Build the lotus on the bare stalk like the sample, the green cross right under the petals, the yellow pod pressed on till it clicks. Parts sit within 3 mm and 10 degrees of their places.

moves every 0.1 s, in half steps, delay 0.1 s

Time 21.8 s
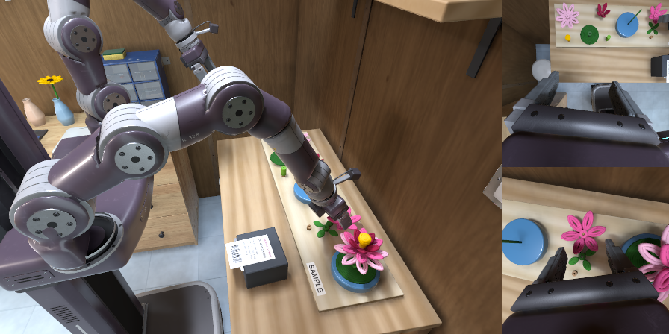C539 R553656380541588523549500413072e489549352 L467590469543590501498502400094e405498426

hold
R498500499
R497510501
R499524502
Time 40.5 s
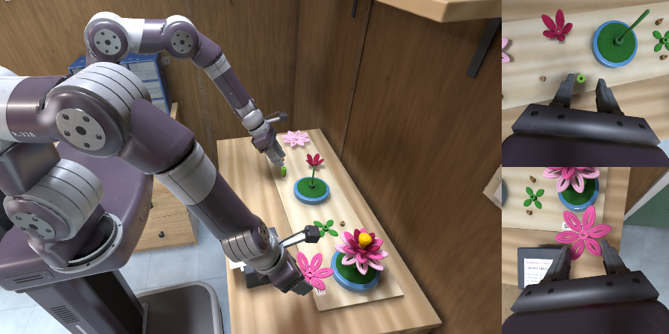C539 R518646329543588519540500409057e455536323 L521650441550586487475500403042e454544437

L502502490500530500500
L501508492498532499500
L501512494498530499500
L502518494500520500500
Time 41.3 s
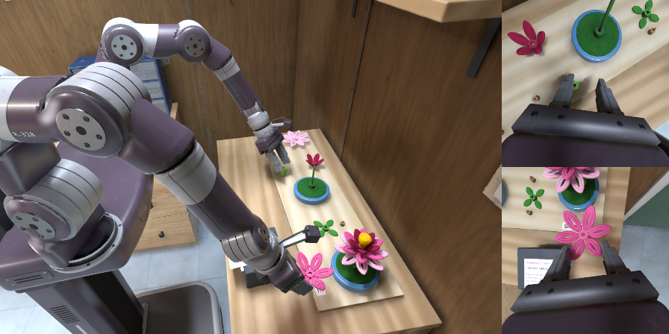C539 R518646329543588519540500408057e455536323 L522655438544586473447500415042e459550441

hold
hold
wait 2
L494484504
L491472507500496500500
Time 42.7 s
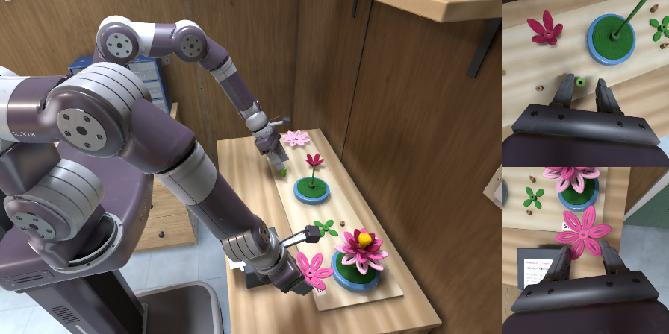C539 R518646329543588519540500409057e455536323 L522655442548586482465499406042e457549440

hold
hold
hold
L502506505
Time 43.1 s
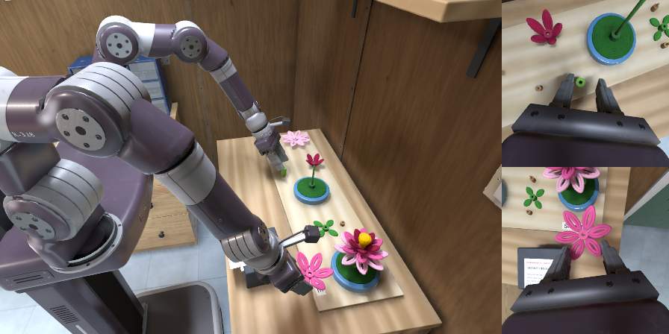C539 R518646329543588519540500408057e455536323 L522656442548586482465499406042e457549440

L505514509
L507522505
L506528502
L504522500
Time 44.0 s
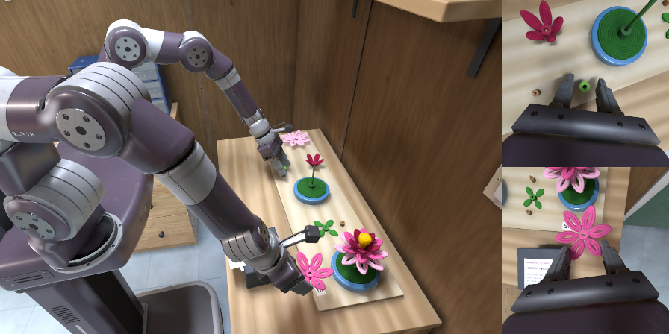C539 R518646329543588519540500409057e455536323 L524662443548586482465499406042e460556441

hold
L497498501500500500500
hold
hold
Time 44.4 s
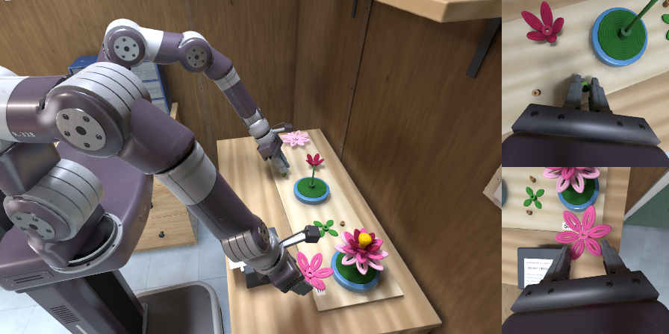C539 R518646329543588519540500408057e455536323 L524662443549585482466500406018e459556441

L498500499500500500492
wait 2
L498486499
L501470498
L508448491
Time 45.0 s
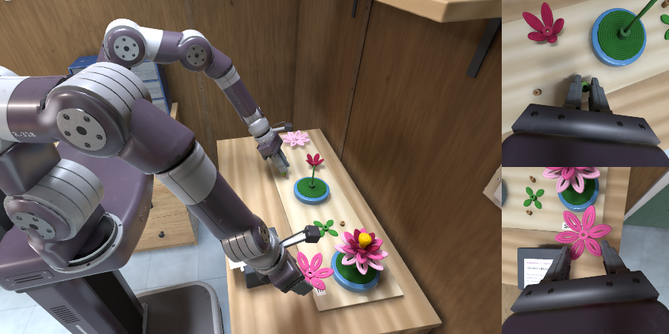C539 R518646329543588519540500408057e455536323 L525659443549585482466500406018e459553440

L518434479500498500500
L531426463500496500500
L543426451500494500500
L550430445500492500500
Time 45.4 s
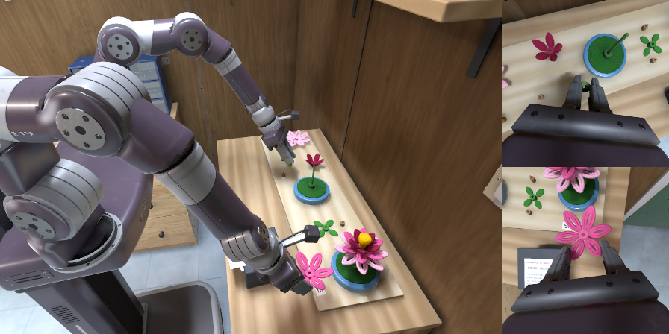C539 R518645329543588519540500408057e455536323 L531644436549585484469500405018e460541435

L553434442500492500500
L553442442500494500500
L549450447499494497500
L538468462499496497500
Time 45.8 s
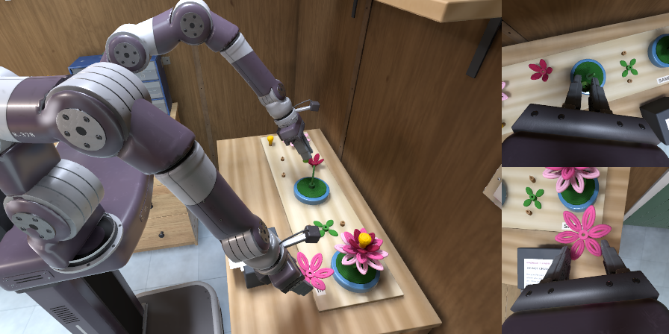C539 R518646329543588519540500408057e455536323 L542632423550586486474500404018e465534426

L524486475
L512500488
L503508499
hold
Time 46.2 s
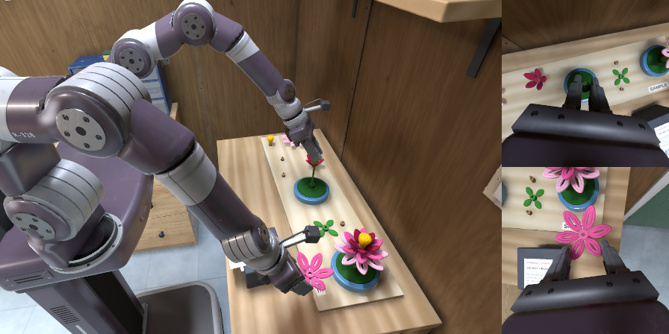C539 R518646329543588519540500409057e454536323 L546632420550586486474500403018e467535424

hold
hold
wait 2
L496502498
L494508498
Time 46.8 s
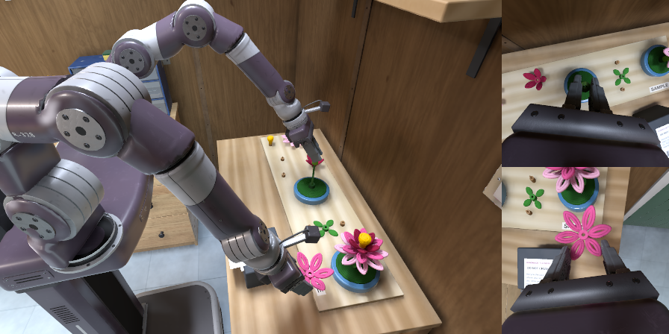C539 R518646329543588519540500408057e455536323 L546632420550585486474500403018e467535424

L494510499
L496512500
L497516501
L497524501
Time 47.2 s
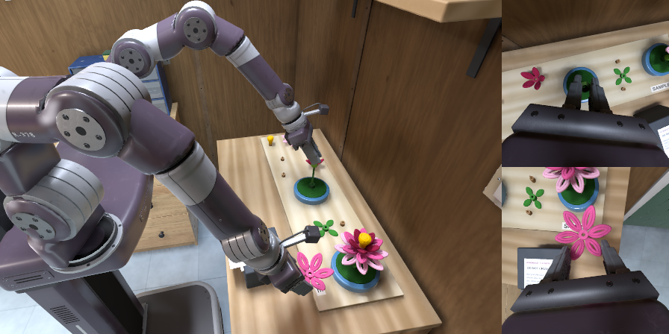C539 R518646329543588519540500408057e455536323 L546635420550585486474500403018e468537424

L497534501
L497540501
L496544500
L496546500
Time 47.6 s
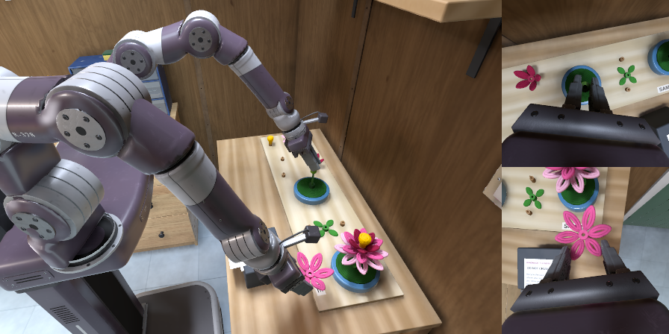C539 R518646329543588519540500408057e455536323 L546643420550585486474500403018e470544424

L496544500
L496538500
L496526500
L496516500500500500512
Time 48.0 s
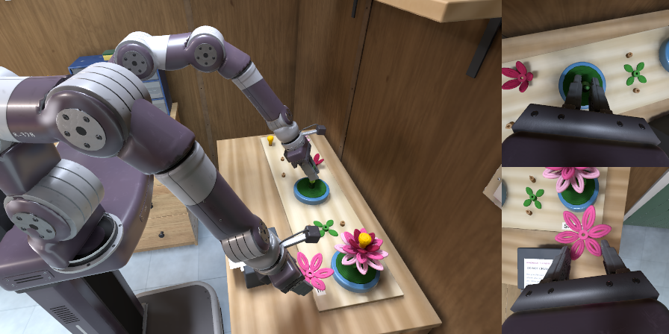C539 R518646329543588519540500408057e454536323 L546653420550585486474500403018e471552425

hold
L498502499
hold
hold
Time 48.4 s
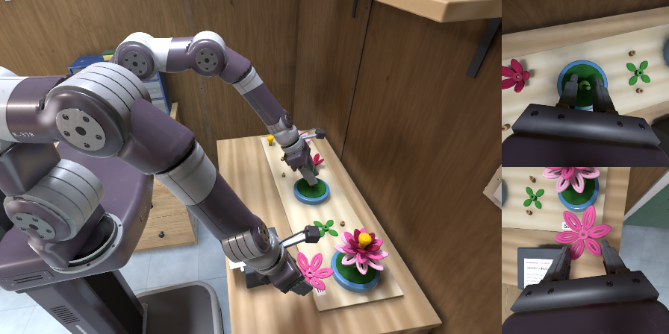C539 R518646329543588519540500408057e454536323 L546654420550585486474500403030e471553424

hold
L485490504
L469480506
L450466505500496500500
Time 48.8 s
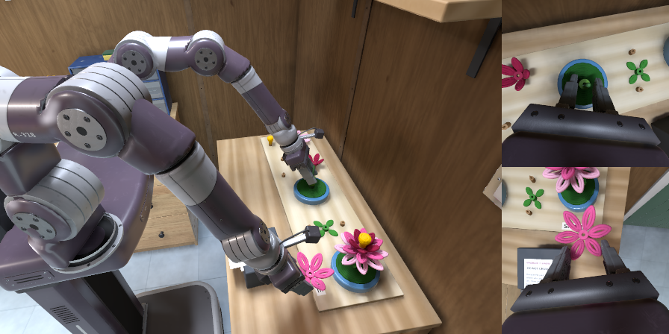C539 R518646329543588519540500409057e455536323 L543652420550585486474500403030e468550425

L436458497500492500500
L446462473501490498500
L467476445501488498506
L495496420499482497500
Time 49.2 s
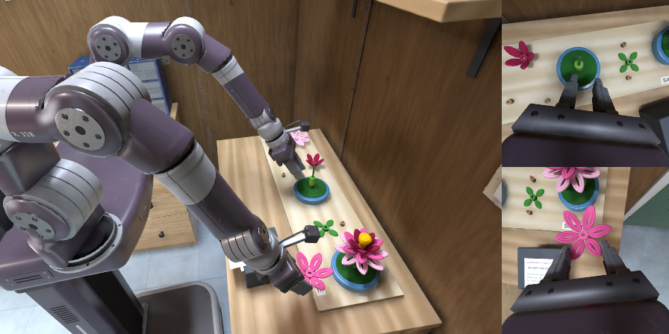C539 R518645329543588519540500408057e455536323 L533645414553585491482501402031e458543420

L518512408499478497500
L532522405500476496500
L538526407500476496500
L541528413500480496500
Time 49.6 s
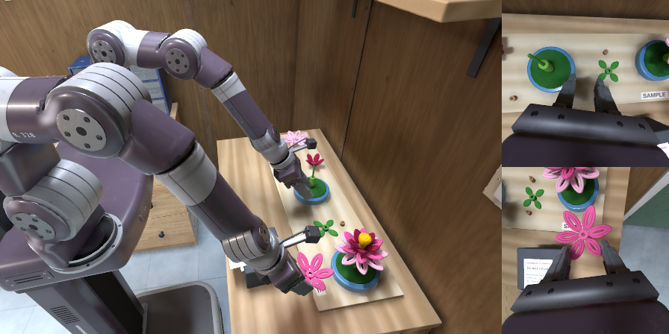C539 R518646329543588519540500408057e455536323 L539650394555583500499500400036e463549404

L542530422500486496500
L533530444
L522528468499498497500
L514520488
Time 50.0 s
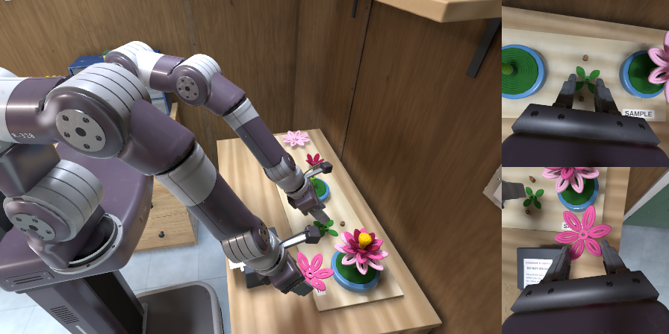C539 R518646329543588519540500408057e454536323 L547657381556583504506501400036e469559395

L507512499
L504504502
hold
hold
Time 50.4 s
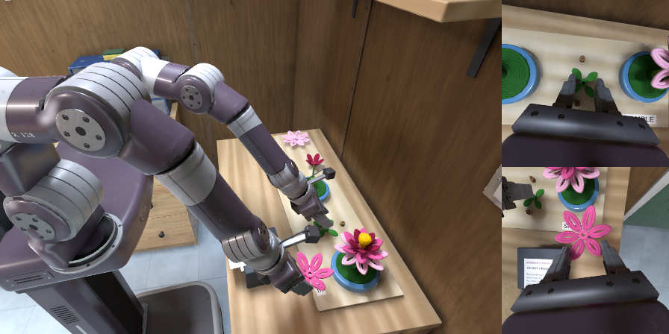C539 R518646329543588519540500408057e454536323 L548659381557582504506500400036e469562395

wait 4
L498498504
hold
hold
hold
L501508503500502500500
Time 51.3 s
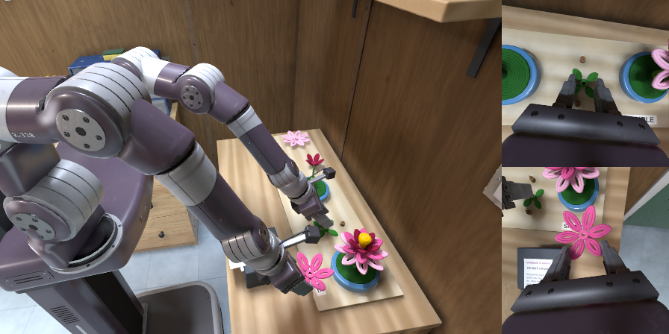C539 R518646329543588519540500408057e455536323 L548659381557582504506500400036e469562395

L505520504500506500500
L509528504500508500500
L510534502500506500500
L506526501498504499500
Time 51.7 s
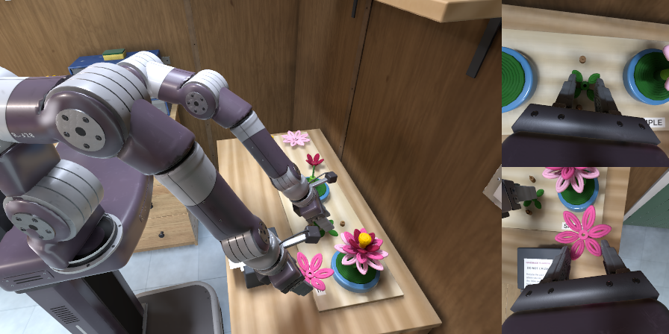C539 R518646329543588519540500408057e455536323 L550665382556583501502500400036e472568396

L502512501
hold
hold
hold
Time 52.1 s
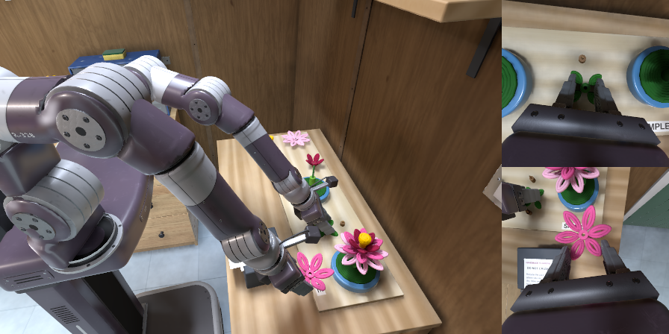C539 R518646329543588519540500409057e454536323 L551667382557582500501500400036e472570396

L500498500500500500477
hold
L497500501
L495500502
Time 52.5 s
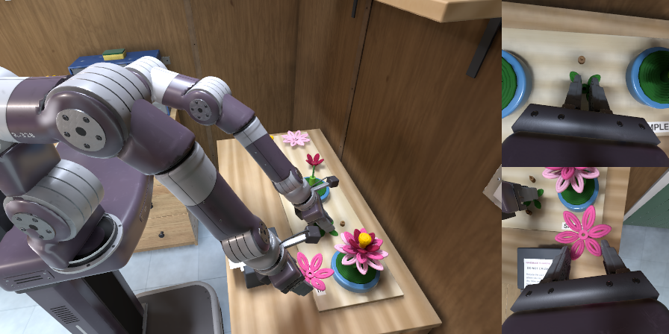C539 R518646329543588519540500408057e455536323 L551667381557582500501500400018e472570396

hold
L497500503500500500494
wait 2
L497488501
L497472503
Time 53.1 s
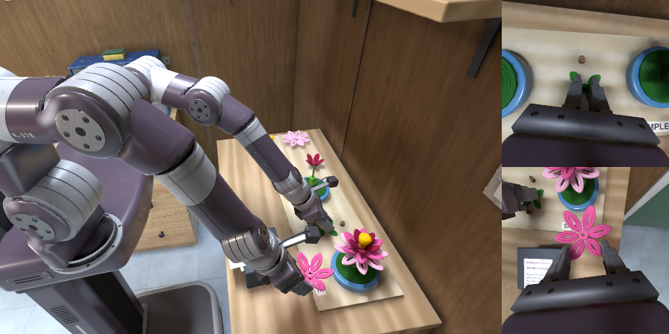C539 R518646329543588519540500408057e455536323 L551666381557582500501500400018e472569396

L497444512500502500500
L494426524500504500500
L491418542500508500500
L491422557500512500500
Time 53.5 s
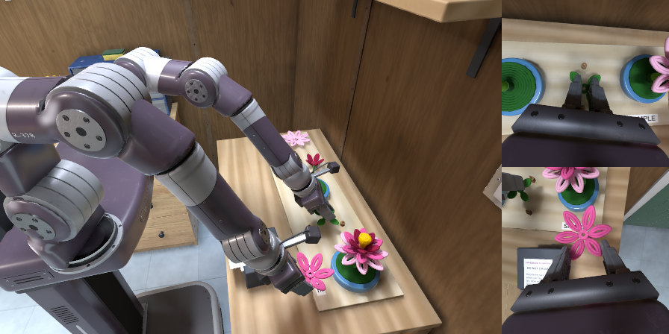C539 R518646329543588519540500409057e455536323 L550652386557582498497500400018e471555400

L490438559499514502500
L492452553499514502500
L493460551500514500500
L493462551501512498500
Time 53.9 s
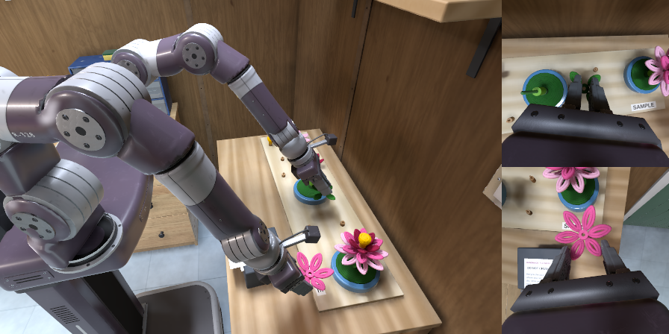C539 R518646329543588519540500409057e455536323 L549640399557582492485500401018e470542409

L491464551500512500500
L490466550499512502500
L488470558501510503500
L490472570501510503500
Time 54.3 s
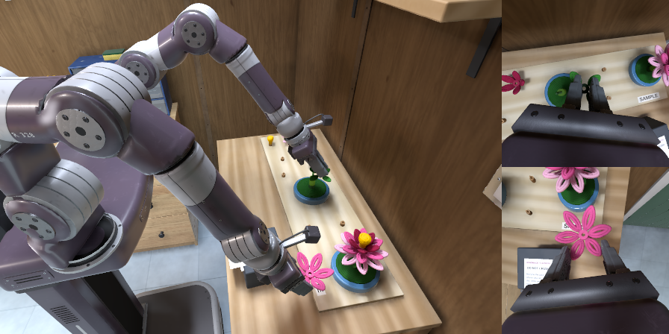C539 R518646329543588519540500409057e455536323 L548633409556582488478500402018e468535418

L490482565
L491502546500504500500
L493516525
L496516509
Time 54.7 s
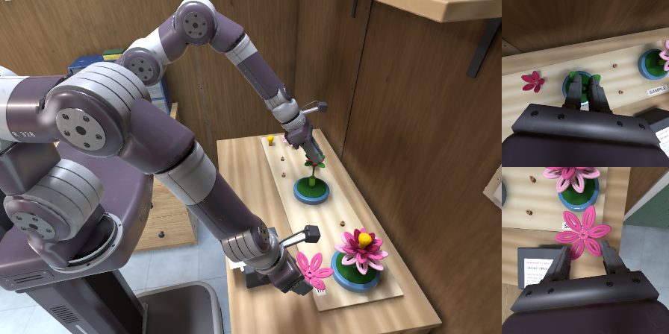C539 R518646329543588519540500408057e455536323 L546633420555582485474500403018e468534425

L497510501
hold
hold
hold
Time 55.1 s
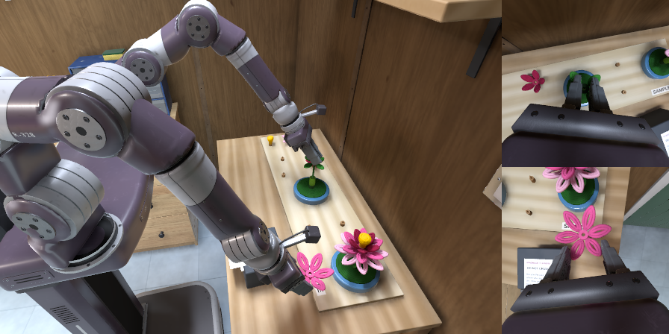C539 R518646329543588519540500409057e455536323 L546634420555582486475500403018e468535425

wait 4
L496500498
hold
hold
hold
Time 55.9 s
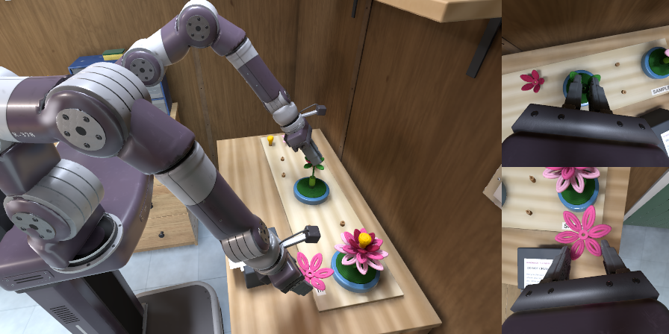C539 R518646329543588519540500409057e455536323 L546635420555582486475500403018e468535425

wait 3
L498502499
L498506499
L498508499
L497512501
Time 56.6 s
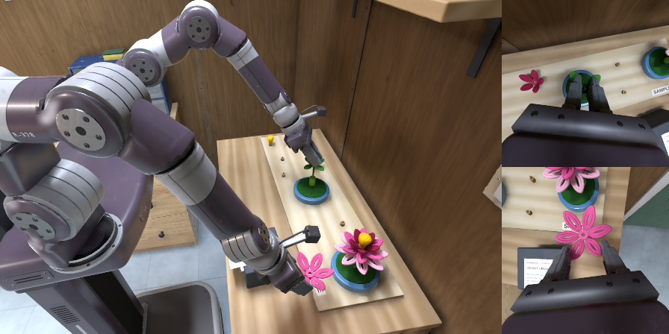C539 R518646329543588519540500408057e455536323 L546636419555582486475500403018e469536425

L496522500
L496532500
L497540501
L497544501
